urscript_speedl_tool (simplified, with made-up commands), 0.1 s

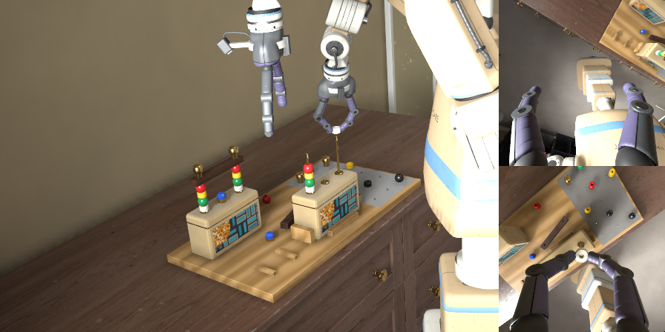R 145 599 1601, -4 97 25, 98 0 17, 15, tips 0 -17 145, 0 15 145. L 0 384 1130, 0 100 0, 19 0 98, 126, tips 0 75 146, 0 -74 147. Base. Camera 858, -5 39 92, 99 12 0

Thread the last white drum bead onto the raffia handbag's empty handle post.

right: speedl(in_tool([-0.011, 0.002, 0.032, 0.00, 0.00, 0.00]), a=5)
right: rq_move(254)
right: set_thumb([0.000, 0.000, 0.000])
right: set_index([0.000, 0.000, 0.000])
left: speedl(in_tool([0.000, 0.000, 0.000, 0.00, 0.00, 0.00]), a=5)
left: rq_move(0)
left: set_thumb([0.000, 0.000, 0.000])
left: set_index([0.000, 0.000, 0.000])
set_base([0.000, 0.000, 0.00])
